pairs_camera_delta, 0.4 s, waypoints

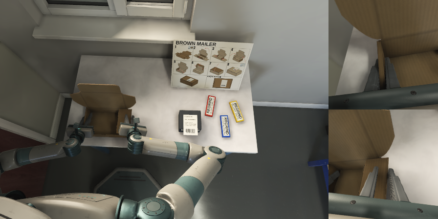R -190 44 1128, -26 -41 87, 91 19 36, 27. L -437 33 1202, 1 -57 82, 100 6 3, 10. Base. Camera 1969, 0 -33 -94

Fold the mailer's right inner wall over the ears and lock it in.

R: position x=-20 y=-10 z=+26 rotation rx=+10.0 ry=+15.3 rz=-2.0 grip=-1 | L: position x=+1 y=+0 z=+7 rotation rx=+3.9 ry=-0.6 rz=+0.4 grip=-1 | base forward=+0 left=+0 turn_left=+0.0
